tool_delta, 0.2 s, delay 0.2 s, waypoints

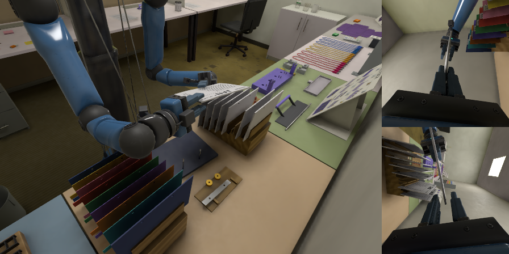R 40 341 468, 62 9 78, -21 -94 27, 26. L 61 398 631, -22 -35 -91, 17 91 -39, 8. Base. Camera 656, 3 68 73, 100 -5 0

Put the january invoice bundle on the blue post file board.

R494501473500500498500 L529502486488499492492 B500500500
